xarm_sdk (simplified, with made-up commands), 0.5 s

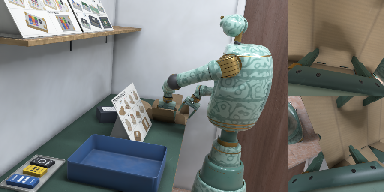R 341 -193 847, 46 8 -89, 88 12 46, 80. L 434 -51 835, 0 0 -100, -99 -13 0, 104. Base. Camera -123 1699 1499, 37 -89 -27, -91 -41 8
right.set_servo_cartesian([341.0, -193.2, 847.4, 152.4, -0.8, 98.1])
right.set_gripper_position(619)
left.set_servo_cartesian([434.2, -51.1, 834.9, -180.0, 0.1, -82.5])
left.set_gripper_position(806)
base.move(0.0, 0.0, 0.0)

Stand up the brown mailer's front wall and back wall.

right.set_servo_cartesian([372.8, -189.6, 891.5, 156.4, -0.8, 98.3])
right.set_gripper_position(616)
left.set_servo_cartesian([433.5, -50.8, 828.6, -180.1, 0.1, -82.5])
left.set_gripper_position(807)
base.move(0.0, -0.1, 0.0)
